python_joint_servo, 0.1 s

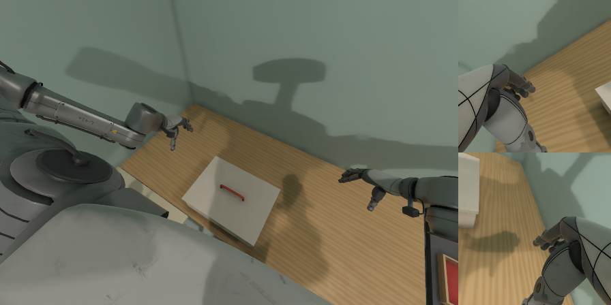R joints 76 73 -118 115 32 -8 52, 549 -251 223, -5 4 -100, 64 77 0, 104, tips 9 -10 133, 25 109 136, 7 112 136, -11 113 131. L joints 41 99 -94 128 -1 -35 104, 454 444 242, 0 0 -100, -100 -6 0, 104, tips 9 10 133, 25 -112 135, 6 -113 136, -12 -113 131. Torso joints 904. Base. Head 28 54. Camera 119 35 813, 52 28 -81, 47 -88 0
right.servo_j([1.321, 1.271, -2.059, 2.015, 0.552, -0.145, 0.913])
right.gripper.move(0.104)
right.move_thumb(0.009, -0.010, 0.133)
right.move_index(0.025, 0.109, 0.136)
right.move_middle(0.007, 0.112, 0.136)
right.move_ring(-0.011, 0.113, 0.131)
left.servo_j([0.715, 1.727, -1.632, 2.237, -0.018, -0.606, 1.822])
left.gripper.move(0.104)
left.move_thumb(0.009, 0.010, 0.133)
left.move_index(0.025, -0.112, 0.135)
left.move_middle(0.006, -0.113, 0.136)
left.move_ring(-0.012, -0.113, 0.131)
torso.move(0.904)
base.move(0.000, 0.000, 0.000)
head.move(0.489, 0.943)

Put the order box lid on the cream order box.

finish()
